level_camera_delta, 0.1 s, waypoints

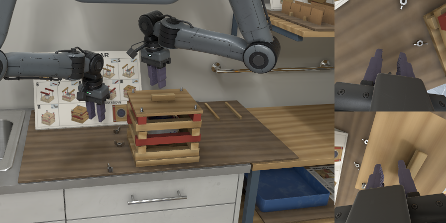R -15 436 1320, 12 99 11, 71 -1 -70, 30. L -225 562 1302, 5 98 19, 90 4 -44, 30. Base. Camera 680, 2 38 92, 100 -4 0

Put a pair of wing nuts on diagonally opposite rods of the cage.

R474500555499419501500 L542533483502582503500 B500500500
